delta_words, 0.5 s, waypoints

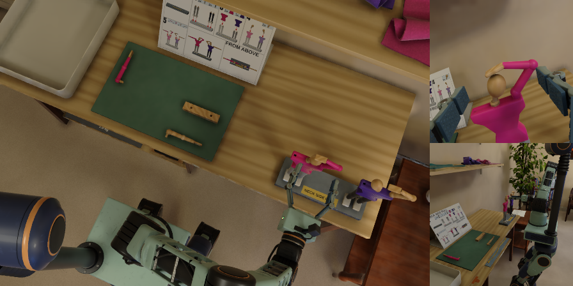R 292 1165 224, 40 10 91, 91 11 -41, 100. Base. Camera 1481, 0 96 27, 100 0 0

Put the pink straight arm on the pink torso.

R left 127 down 41 away 7 tipnear 27 ccw 10 tipleft 17
